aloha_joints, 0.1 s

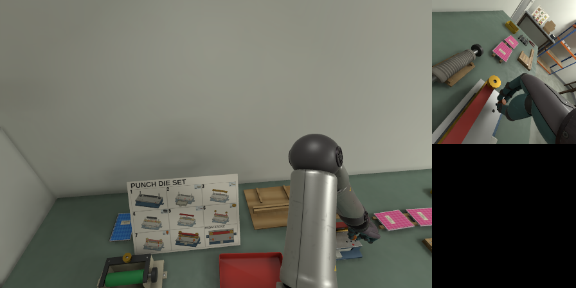R joints 19 56 -35 102 8 2 42, 386 -427 79, 0 0 -100, 9 -100 0, 5, tips 15 36 124, 24 54 125, 6 58 125, -10 43 56, -22 42 51. Torso joints 766. Base. Camera 29 144 845, 79 -8 -61, -10 -100 0
[0.339, 0.972, -0.611, 1.777, 0.144, 0.040, 0.737, 0.05, 0.015, 0.036, 0.124, 0.024, 0.054, 0.125, 0.006, 0.058, 0.125, -0.010, 0.043, 0.056, -0.022, 0.042, 0.051, 0.766, 0.000, 0.000, 0.000]

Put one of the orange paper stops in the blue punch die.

[0.344, 0.985, -0.607, 1.769, 0.147, 0.034, 0.739, 0.00, 0.015, 0.047, 0.121, 0.023, 0.051, 0.123, 0.006, 0.051, 0.123, -0.011, 0.042, 0.056, -0.022, 0.042, 0.051, 0.766, 0.000, 0.000, 0.000]
